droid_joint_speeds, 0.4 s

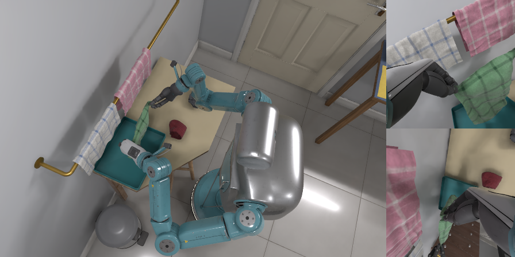R joints 48 17 2 132 52 -115 171, 514 -181 1102, 72 69 -5, 7 -14 -99, 0, tips 15 41 125, 21 52 126, 4 46 125. L joints 76 22 -45 112 39 -82 56, 567 20 1105, 26 -40 -88, -91 20 -36, 0, tips 15 -40 125, 21 -52 126, 4 -50 125. Torso joints 259. Base. Camera 362 396 2213, -3 -41 -91, -98 -14 10

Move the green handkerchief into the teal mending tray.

[0.12, 0.31, -0.31, 0.09, -0.05, 0.14, -0.11, 0.99, 0.000, 0.000, 0.000, 0.000, 0.000, 0.000, 0.000, 0.000, 0.000, 0.00, 0.00, 0.00, 0.00, 0.00, 0.00, 0.00, 0.53, -0.002, 0.050, 0.001, 0.001, -0.043, -0.004, 0.002, -0.044, -0.001, -0.002, 0.000, 0.000, 0.000]
